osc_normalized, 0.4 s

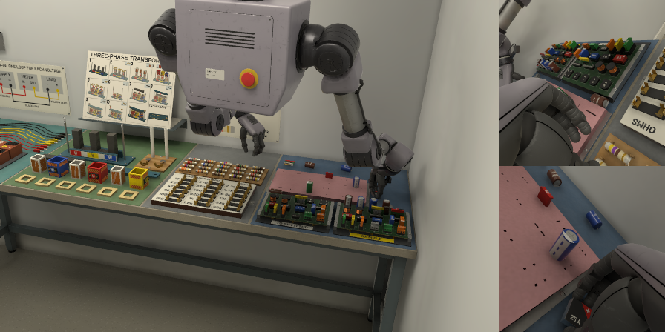R 552 -334 4, 0 0 -100, 87 50 0, 30, tips 15 24 125, 22 69 126, 5 70 125, -11 40 66, -27 38 59. L 478 147 112, 1 -1 -100, 33 95 -1, 30, tips 15 -24 124, 22 -69 125, 5 -69 126, -11 -40 66, -27 -38 60. Base. Camera -1124 -448 844, 85 32 -42, 36 -93 3

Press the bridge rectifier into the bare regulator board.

[0.000, 0.000, 0.000, 0.000, 0.000, 0.000, 0.77, 0.005, 0.049, -0.017, -0.001, -0.032, -0.007, 0.000, -0.045, -0.008, 0.000, 0.000, 0.000, 0.000, 0.000, 0.000, 0.000, 0.000, 0.000, 0.000, 0.000, 0.000, 0.38, 0.000, 0.000, 0.000, 0.000, 0.000, 0.000, 0.000, 0.000, 0.000, 0.000, 0.000, 0.000, 0.000, 0.000, 0.000, 0.000, 0.000, 0.000]
